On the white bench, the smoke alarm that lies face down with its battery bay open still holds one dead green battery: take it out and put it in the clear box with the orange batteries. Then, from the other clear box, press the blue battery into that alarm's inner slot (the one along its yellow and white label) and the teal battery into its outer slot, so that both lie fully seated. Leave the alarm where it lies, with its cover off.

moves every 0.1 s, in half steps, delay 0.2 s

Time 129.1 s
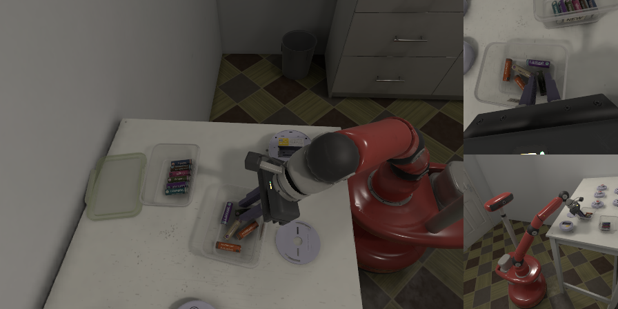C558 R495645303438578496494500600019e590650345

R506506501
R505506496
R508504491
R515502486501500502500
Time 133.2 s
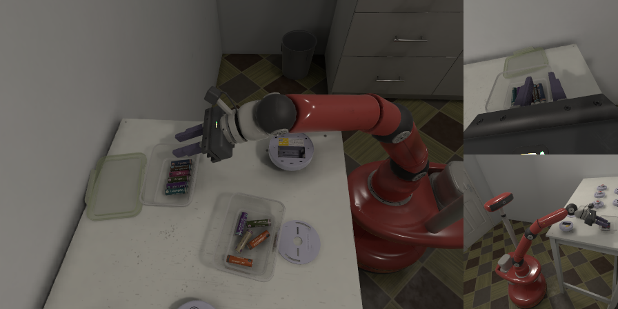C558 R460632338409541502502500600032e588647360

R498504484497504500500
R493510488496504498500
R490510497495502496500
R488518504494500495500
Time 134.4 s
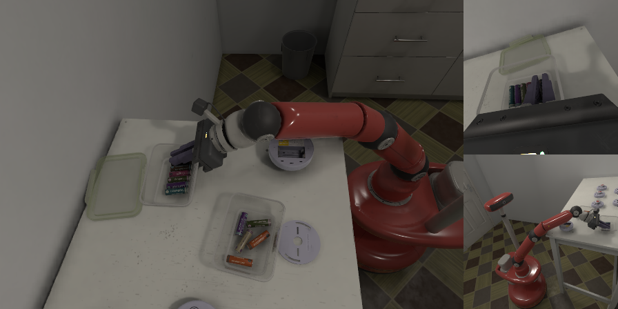C558 R455641335413549499503508600008e581652359

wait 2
R501502502
R501504502
R504504502499500498500
R507504502
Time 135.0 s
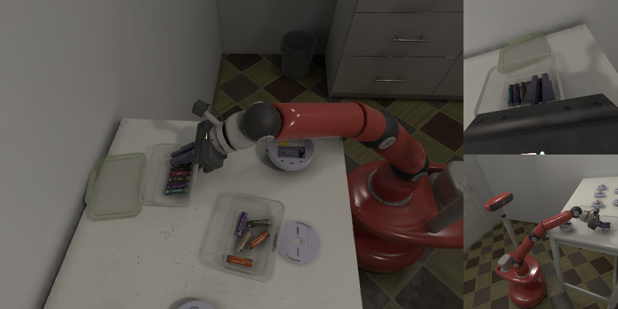C558 R455642335413550499503508600008e581652359

R510504503499500496500
R511504504501500494500
R512504503500500493500
R518504504500500493500
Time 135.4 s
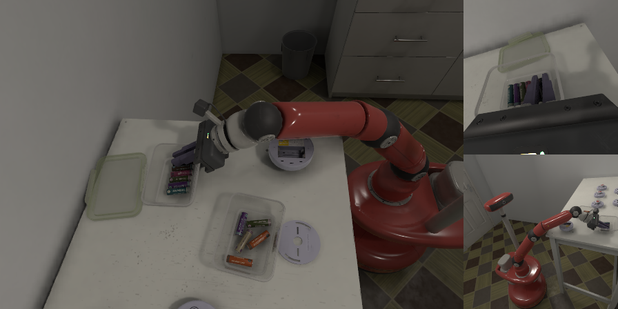C558 R456642335414551498503509600008e582651359

R521504504500502490500
R524504505500502490500
R524504505500502490500
R525504506499502488500
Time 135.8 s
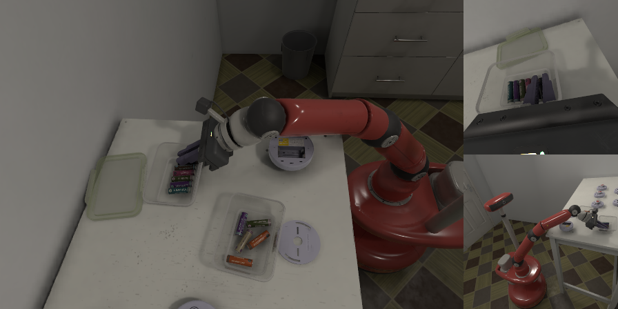C558 R460642336417555499504508600009e582651359

R524504505499502488500
R522504506500502490500
R521504504500502490500
R518504504
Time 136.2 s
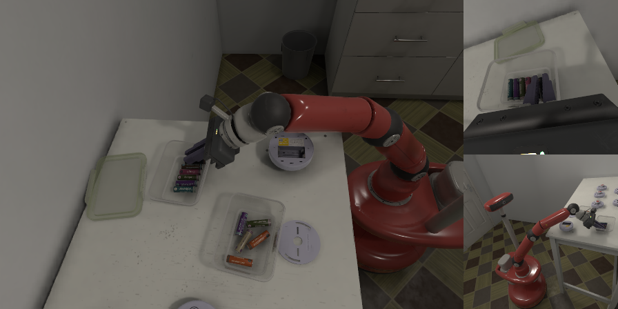C558 R464642336420560500506509599009e583651359

R512504503501500494500
R511504504501500494500
R507504502
hold
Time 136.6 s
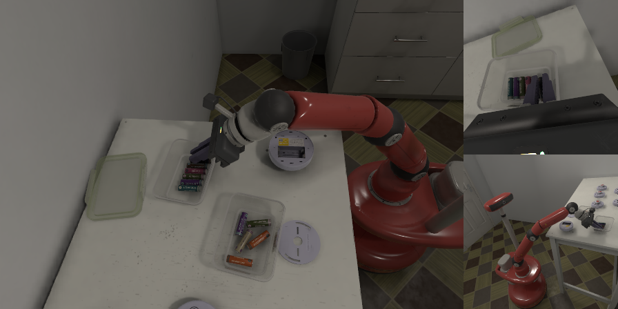C558 R467642337423564500507508599009e584650359

hold
R504504502
R507504502500498497500
R508504504
R511504504500496497500
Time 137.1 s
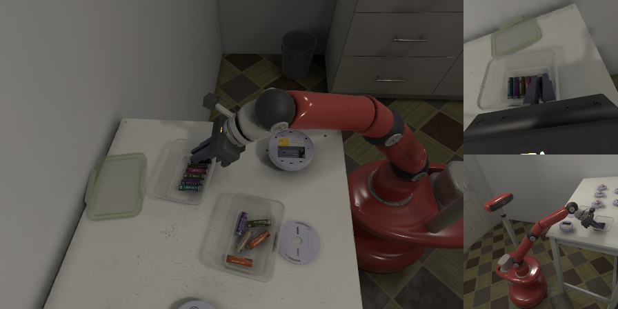C558 R467642337423564500507508599009e584650359

R514504505499494496500
R516504505499492496500
R518504507500490497500
R520504507500490497500
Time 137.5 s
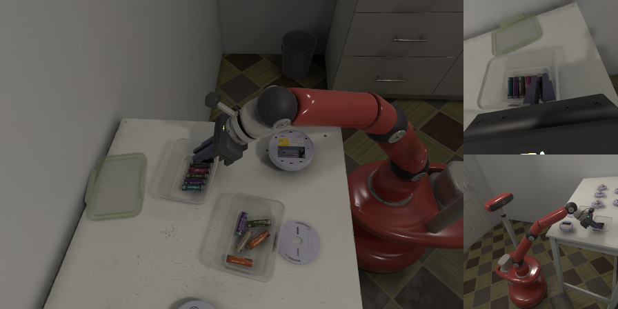C558 R469642337424565498504508600009e586648361

R520504507500492497500
R521504504500494497500
R522504506499496496500
R520504507
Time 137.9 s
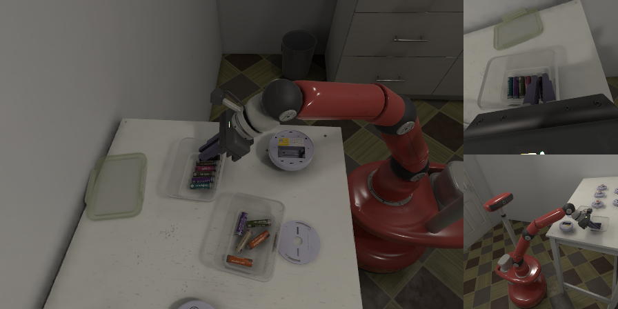C558 R472642338425565493498508600009e591645364

R520504507
R520504507500500497500
R520504507
R519504506501500494500
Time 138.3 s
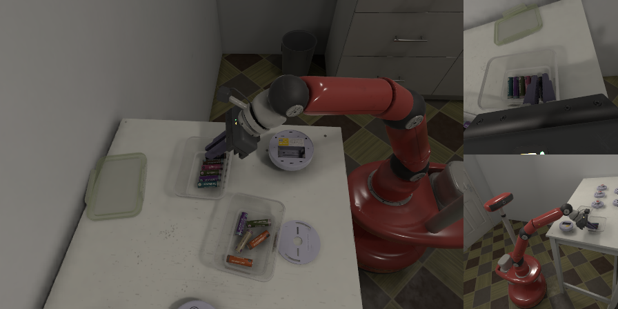C558 R476642339425566491496509600009e595642366

R516504505
R514504505
R511504504
R508504504
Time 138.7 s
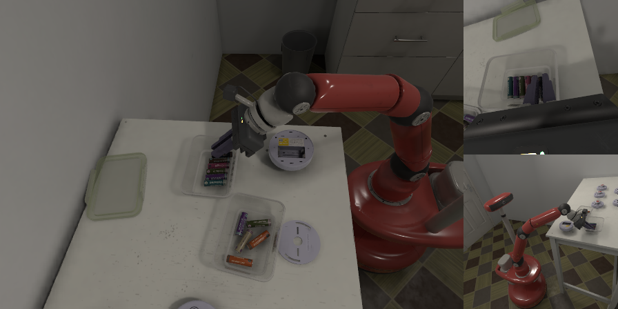C558 R480642340427567492496509600009e598640367

hold
hold
hold
hold
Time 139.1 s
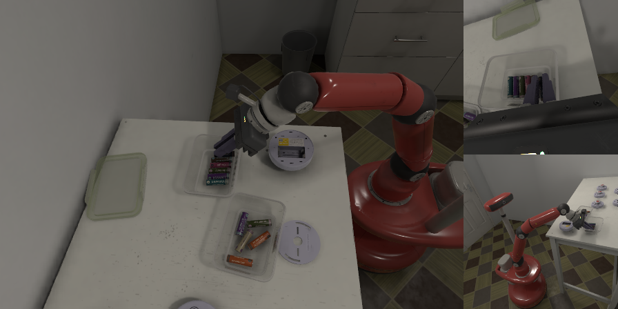C558 R481642340427567492496508600009e600640367

R502502503500506497500
R502502503500512497500
R500502503500512497500
R498502501499510498500
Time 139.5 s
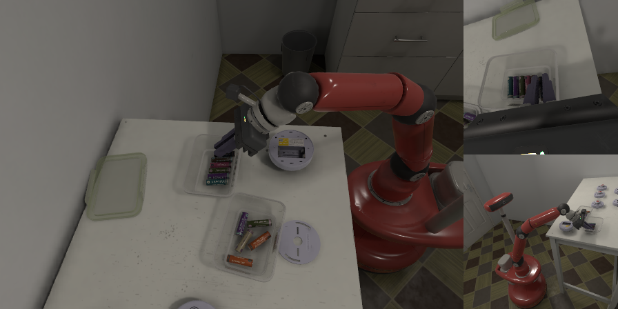C558 R481642340427568493498508600009e600640367

R494502502
R490502503
R485502504
R484502502
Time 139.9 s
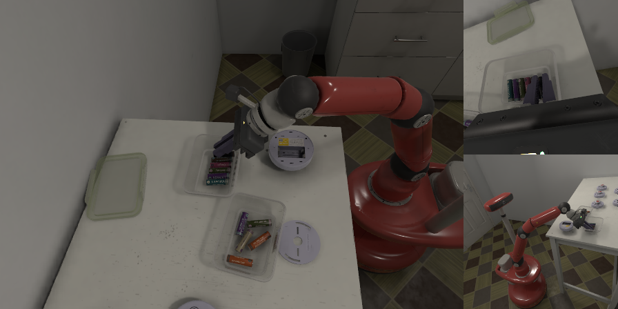C558 R480642340427568498505509599008e598641365

R483502500
R484502499
R486502501
R488502501
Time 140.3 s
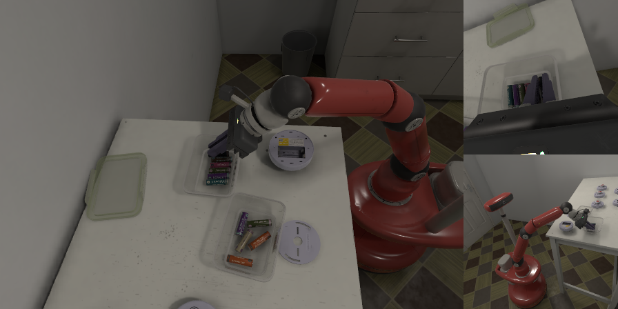C558 R477642341427568498505509599008e593643364

R491502502
R496502501
hold
hold
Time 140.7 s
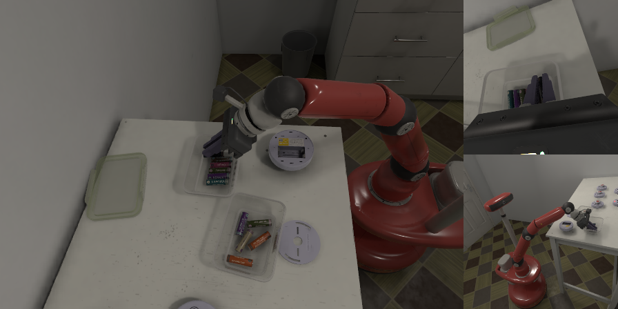C558 R474642340427568498505509599008e590645363

R500496500502496499500
R498492501504494499509
R497492502
R500492503500496500500
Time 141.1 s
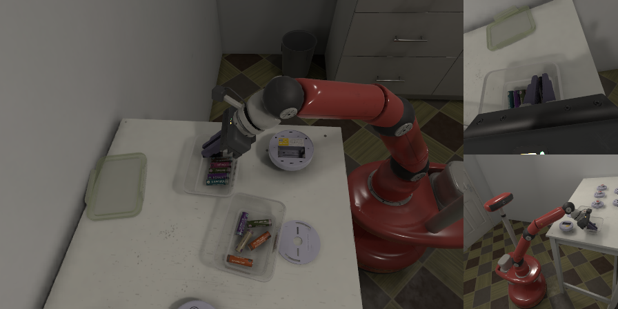C558 R474642340427569497504508600008e589646363

R501498502500496500500
R501502502
R503504500500500500500
R503508500
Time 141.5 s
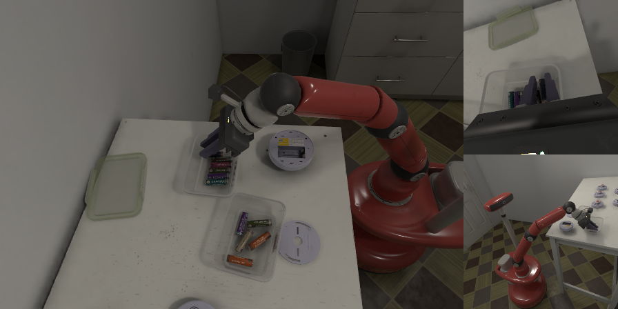C558 R473642340428569496501507600017e586647363

R502508503
R502506503
R501504502
R503504500
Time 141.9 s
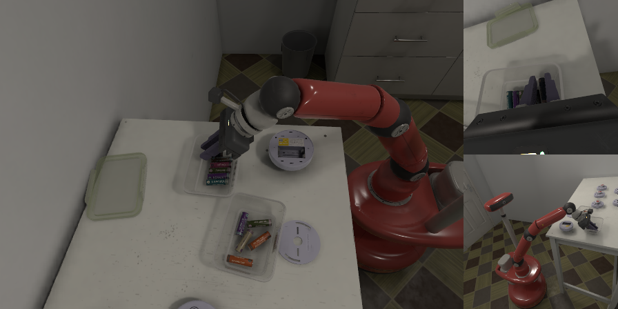C558 R473643340428569496501507600017e588646364

hold
hold
hold
R501498502500500500483
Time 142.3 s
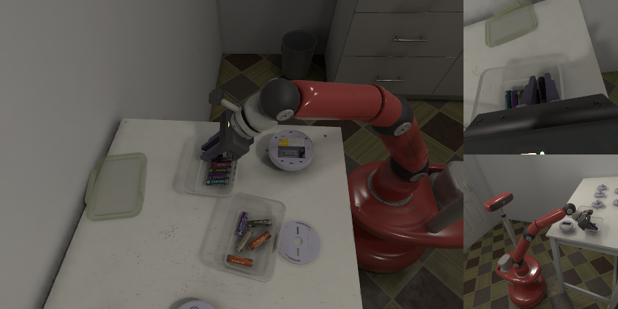C558 R473645340428569496501507600017e589646364

hold
hold
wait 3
R504492502
R507484502500500503500
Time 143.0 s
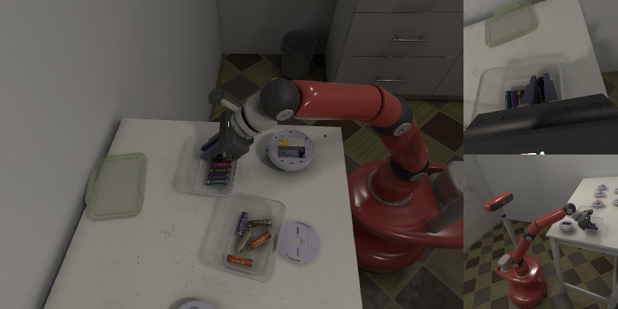C558 R473645340428569496501507600013e589646364

R514472502502500506500
R524458502504500509500
R536448501506502511500
R547446499508502511500
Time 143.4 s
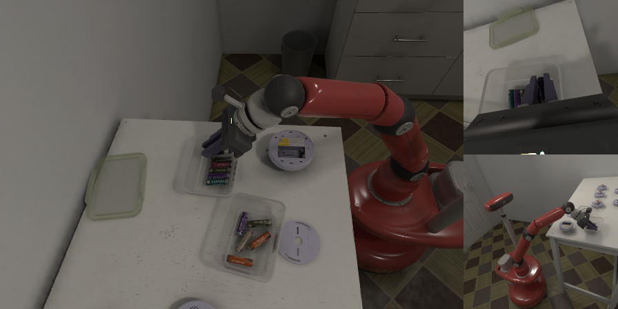C558 R474640340426567497501506600013e590645364

R565456496508504507500
R580470497504508499500
R593484497502510493500
R599494498500510490500
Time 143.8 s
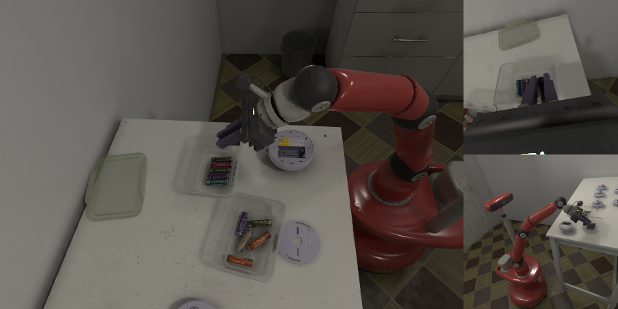C558 R486631339422563502503500600013e600640364

R595500496499508488500
R588506496500506490500
R572512496500504493500
R556512498
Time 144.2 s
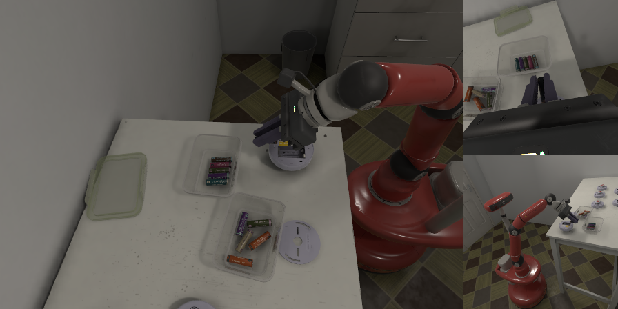C558 R506630338427568507510500600013e615634366

R538510497
R523506498
R513504500
hold
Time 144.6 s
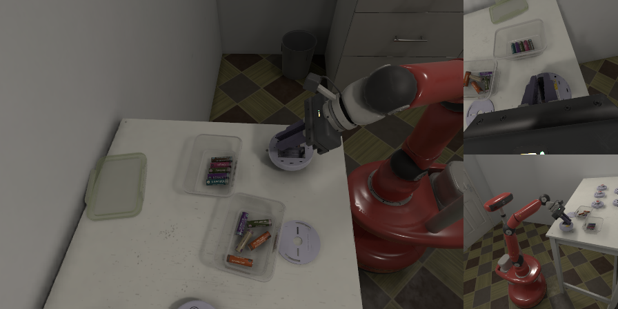C558 R517632337428569508511500599013e626632369

hold
hold
R504504502
R507510502500498500500
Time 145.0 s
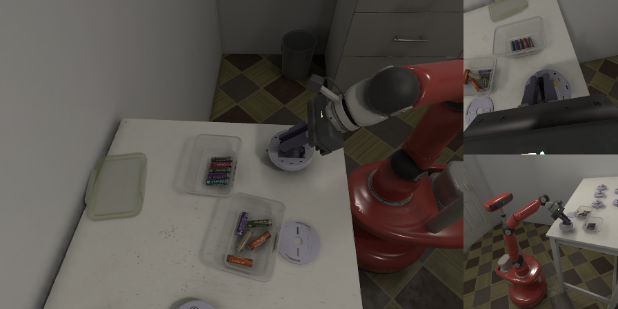C558 R517633337428569508511500599013e628632370

R507512502
R504510502500498500500
hold
hold
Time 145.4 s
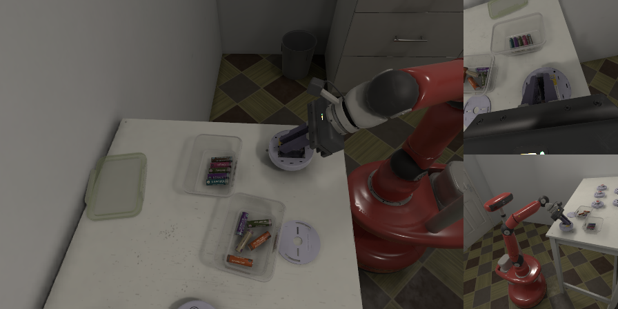C558 R518635337428569508510500599013e629632370

hold
R500498503
R498500501500500500510
R500500503500500500504
R501498502
R504494502
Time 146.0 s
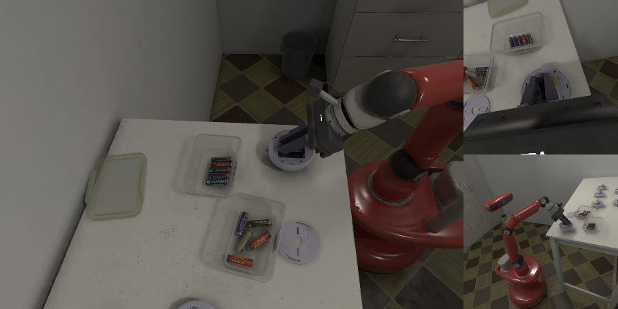C558 R518636337428569507510499600022e629632371

R503492500
R503486500
R501482502500500503483
R503486500501500514500
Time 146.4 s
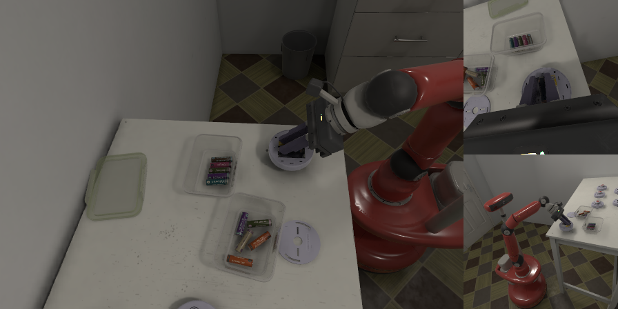C558 R518635337428569507510499600017e629632370

R506494501502500529500
R510496500503500540500
R511496502505500546500
R512496499505500549500
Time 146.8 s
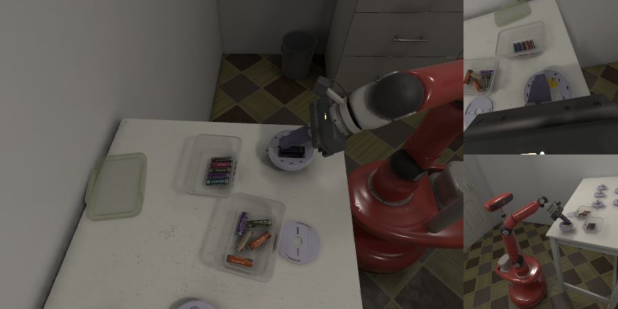C558 R518633337421561508510500600000e634631372

R512496499503500548500e554504522
R512496496504498542500
R510498497503498533500
R506502501500500520500
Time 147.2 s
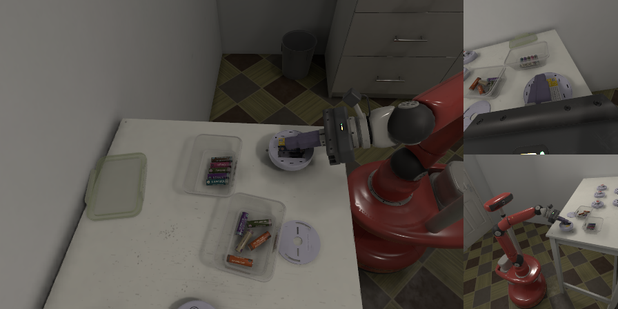C558 R520632336405530510510500600000e648632377

R501506502
R501510502
R500514503
R501516504
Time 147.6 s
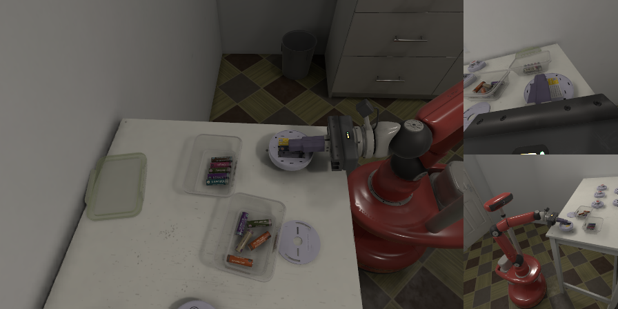C558 R521633335401514509509500600000e652632378

R498520504499500496500
R498518504500500493500
R498516504499500488500
R498506504500502487500
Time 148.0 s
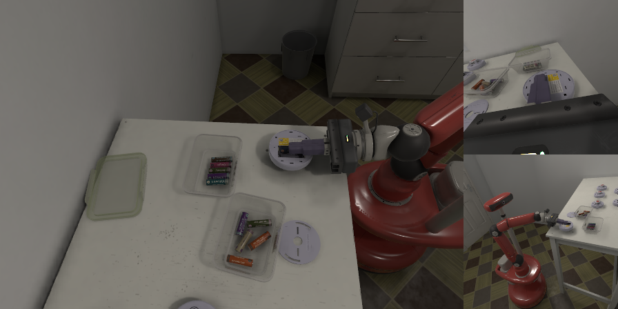C558 R522635335401514509509500600000e652632378

R501498504500502487500
R506490505498502484500
R512484503497502480500
R516488501498500477500
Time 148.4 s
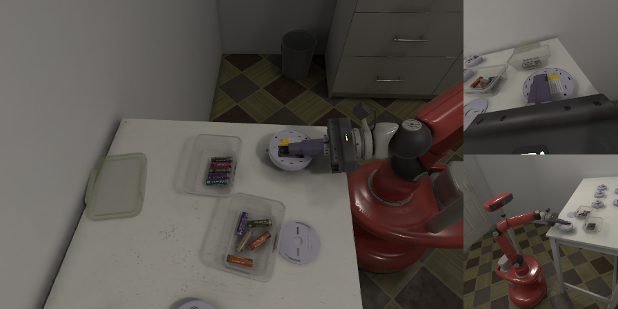C558 R522636335403521509509499600000e651632378

R517496500499500478500
R513502500499500488500
R506506501499500496500
R501512502
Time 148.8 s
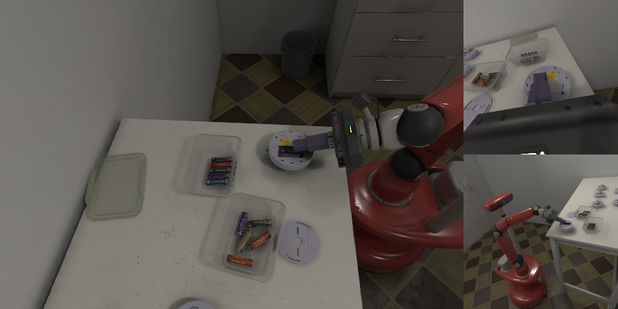C558 R525634335407536509509500600000e649632379

R500514503
R500512503
R500512503
R500512503
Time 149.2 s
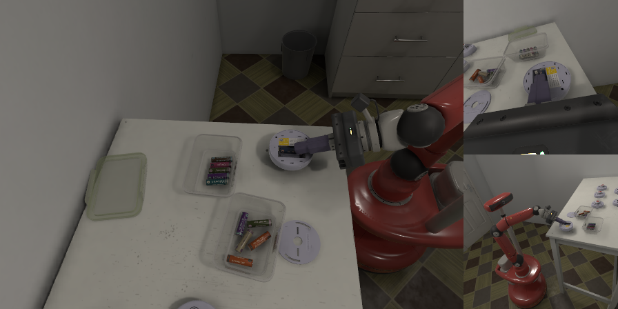C558 R525636335408537509509500600000e650632379

hold
hold
R500506503
R497498502
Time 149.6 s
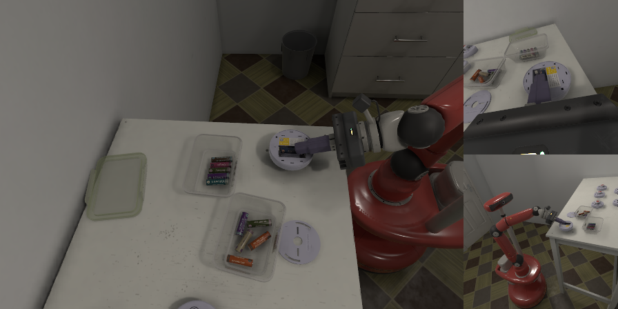C558 R525636335407536508509500600000e650632379

R491484502499500496500
R483470498500498493524
R467464493499498488500
R445468487499498486531
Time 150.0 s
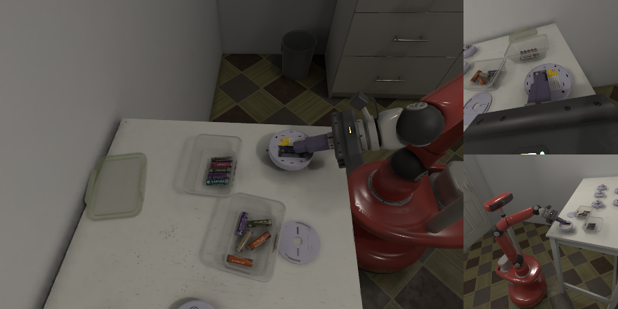C558 R524634335408538508509500600000e649632378

R426478478499494486500
R415488474499492486500
R413496471499490488500
R411502469500490490500
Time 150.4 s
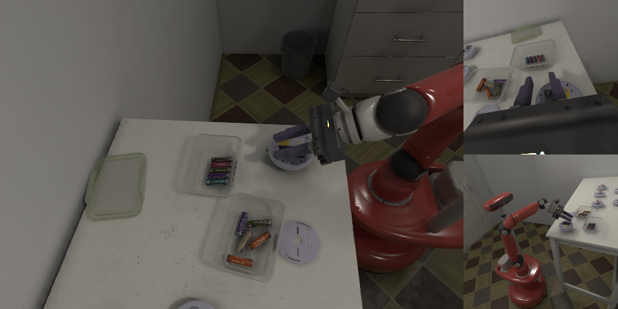C558 R511628331412548505506499600032e634631372

R414504470500490490500
R417506473498490491500
R429508479500492493500
R441510485500494493500
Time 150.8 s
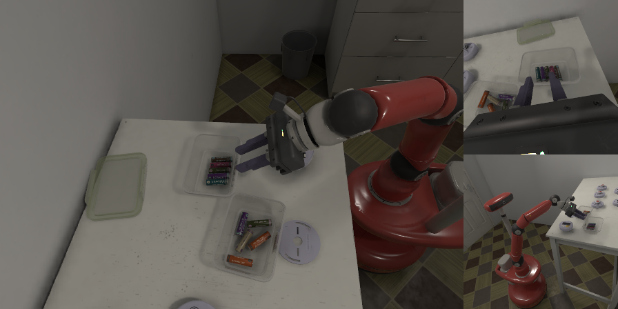C558 R492629324417556499498499600032e611636363

R461510492
R478510501499500498500
R495500504
R500500503500500500500
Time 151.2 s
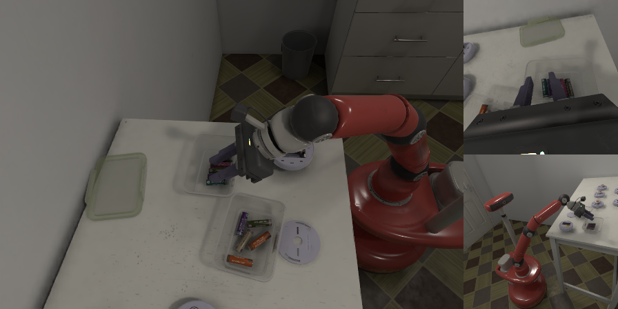C558 R480632321420560496495500600032e593645356

hold
hold
R500508500509500498478
R498520497516502498500
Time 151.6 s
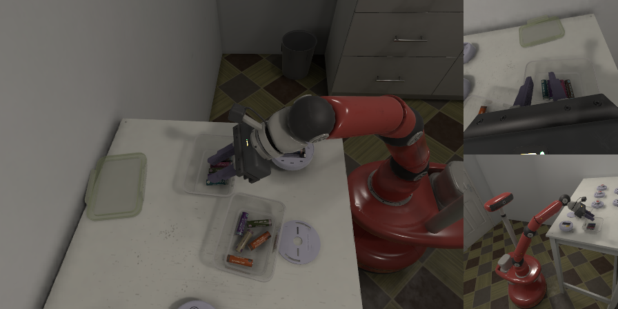C558 R479633321420560496495500600032e592646356

R495530494520502497500
R498530497522502496500
R497526500515502496500
R500520503508502497500
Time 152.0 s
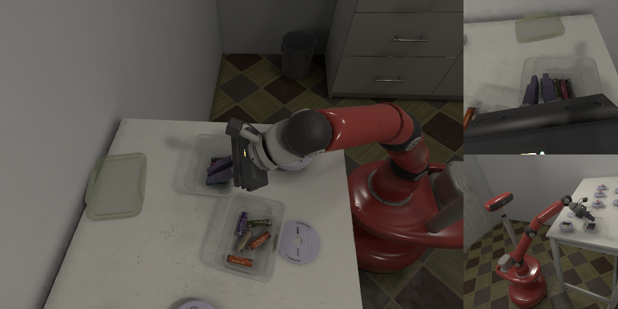C558 R478638320422562504495488599010e590647353

R502514506
R501510504
R500504503
R501502502
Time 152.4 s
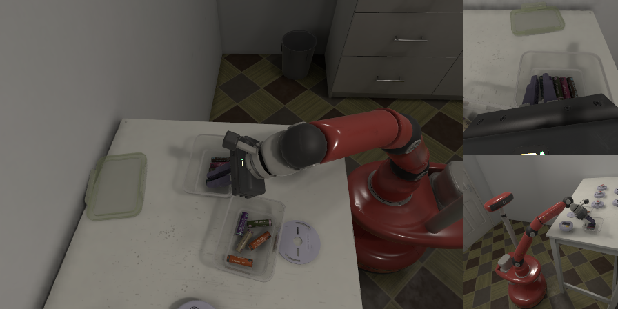C558 R478642320423563508496482598010e590648352

hold
hold
hold
hold
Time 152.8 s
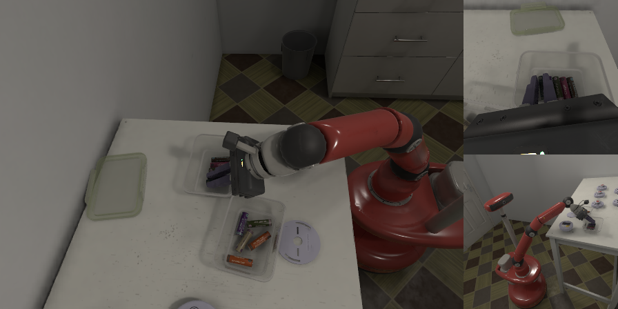C558 R477643321423563508496482598011e590647352

R500500500
hold
R494500499
R490500500
R487500500
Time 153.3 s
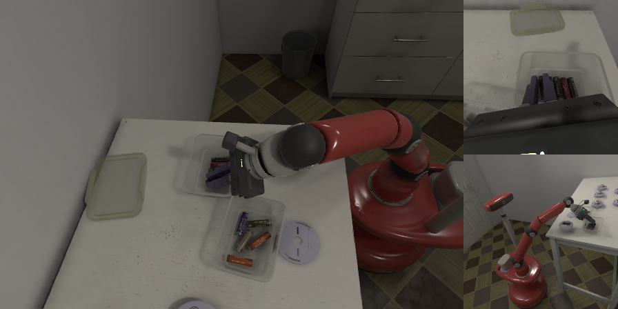C558 R477643321423563508496482598011e590648352

R487500500
R487500500
R488500501
hold
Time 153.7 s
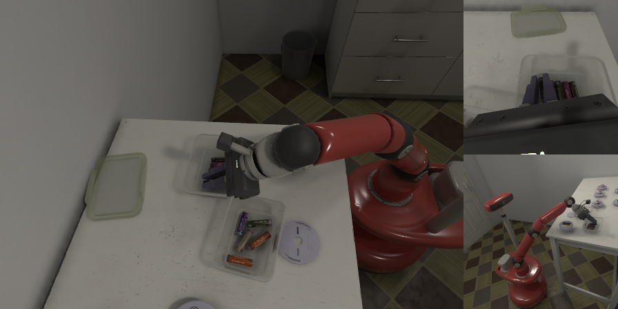C558 R475642320423563508496482598011e585651350

R497500502
R498494501
R500490500497500500506
R500490503488502501500
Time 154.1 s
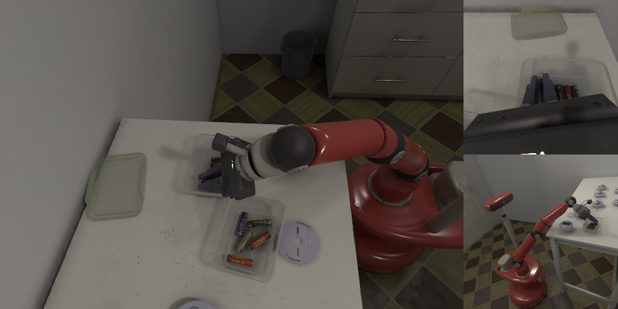C558 R473642320423563508496482598011e582654348

R498492507480506503500
R500494507484504502500
hold
hold
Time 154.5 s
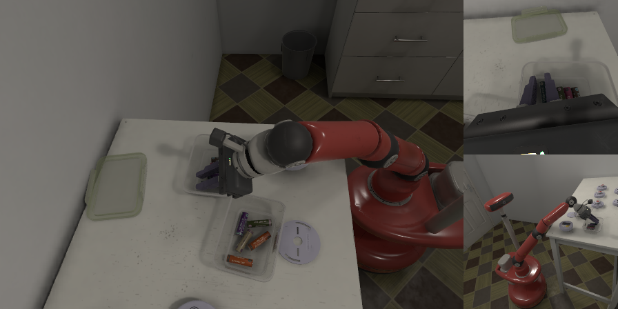C558 R472641320423563505498490600017e580656348

hold
hold
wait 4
R505498504
hold
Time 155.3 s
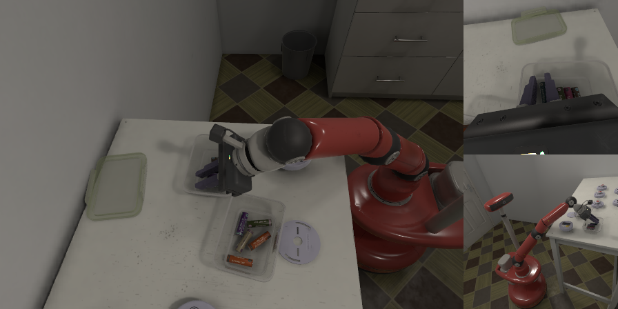C558 R471641320423563504499493600017e580655349

hold
hold
R508498501508498501494
R513498500514494502500
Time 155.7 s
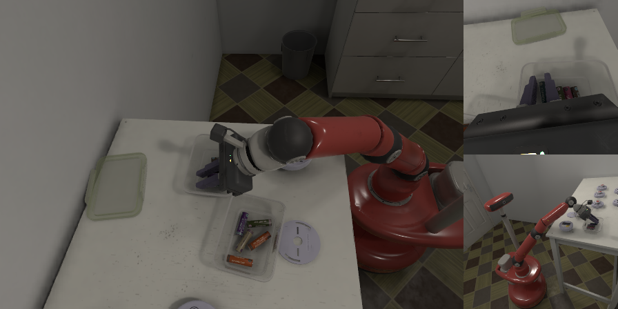C558 R472641320423563504499493600017e581655349

R516498501514494502500
R514500502510498500500
R508504501
R504508502503500500500
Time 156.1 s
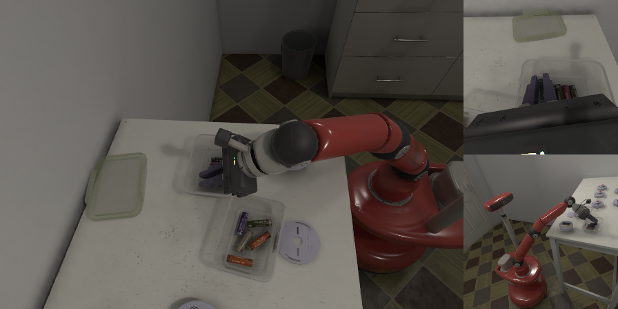C558 R474641320422562507496484599011e585652350

R502506506
R502504503
hold
R500502503500500500497
